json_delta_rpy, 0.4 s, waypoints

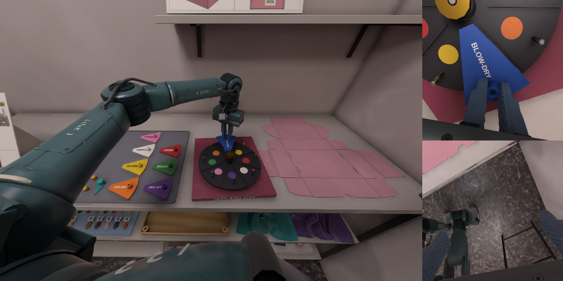R 352 -398 1052, 0 0 -100, 0 -100 0, 110. L 576 87 940, 0 -2 -100, 28 96 -1, 15. Base. Head 16 40. Camera 111 23 1303, 74 21 -64, 27 -96 0

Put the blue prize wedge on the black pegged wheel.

{"right": {"position": {"x": -0.1, "y": 0.0, "z": -0.4}}, "left": {"position": {"x": 0.0, "y": 0.0, "z": -10.0}, "rotation": {"roll": 0.7, "pitch": 0.2, "yaw": -0.1}, "grip": 0.00}, "base": {"forward": 0.7, "left": -0.4, "turn_left": 0.0}}
